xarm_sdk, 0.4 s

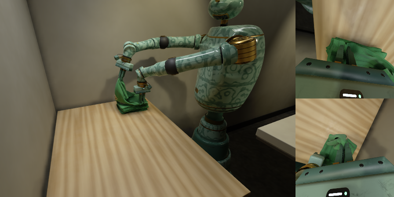R 656 -80 246, 32 13 -94, 86 -45 23, 5. L 508 -74 79, 0 -1 -100, 90 43 0, 10. Base. Camera 445 970 560, 2 -92 -40, -100 -2 0
right.set_servo_cartesian([656.4, -80.2, 246.2, 166.1, -15.1, 65.9])
right.set_gripper_position(36)
left.set_servo_cartesian([508.3, -74.1, 79.0, -179.9, 0.6, 115.7])
left.set_gripper_position(75)
base.move(0.0, 0.0, 0.0)

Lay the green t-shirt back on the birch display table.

right.set_servo_cartesian([657.0, -80.0, 245.9, 166.1, -15.1, 65.9])
right.set_gripper_position(53)
left.set_servo_cartesian([513.9, -70.3, 76.0, -179.7, 0.7, 115.6])
left.set_gripper_position(16)
